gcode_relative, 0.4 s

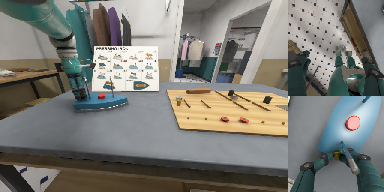R 613 -204 55, 0 -4 -100, -95 31 -2, 14, tips 0 -16 146, 12 15 147, -12 15 146. L 338 155 308, 0 0 -100, 0 -100 0, 126, tips 0 75 145, 12 -74 147, -12 -74 147. Base. Head -52 23. Camera 165 -73 211, 57 -72 -39, -78 -62 0

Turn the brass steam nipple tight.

T1 G91 G1 X-0.7 Y-0.9 Z-0.8 A0.1 B-0.8 C-26.7 S0.0
T1 M100 (thumb) 0.0 3.6 -1.2
T1 M100 (index) 0.0 -2.9 -1.0
T1 M100 (middle) 0.0 -1.8 -1.5
